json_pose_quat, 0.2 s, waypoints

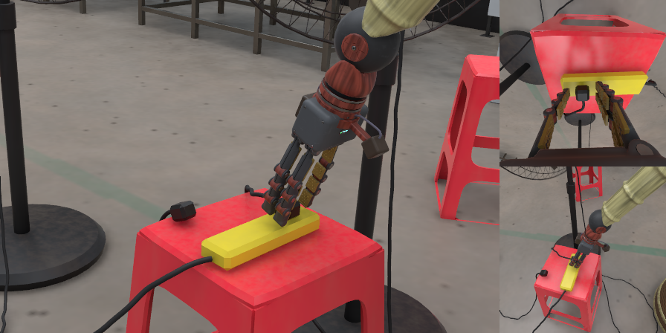R 794 41 521, 36 -2 -93, 4 100 0, 57. Camera 211 810 962, 61 -70 -38, -74 -67 5
{"arm": {"position": [0.794, 0.041, 0.521], "rotation": [0.184, 0.021, 0.983, -0.004], "gripper": 0.057}}

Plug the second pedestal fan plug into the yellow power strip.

{"arm": {"position": [0.797, 0.049, 0.544], "rotation": [0.181, 0.018, 0.983, -0.004]}}
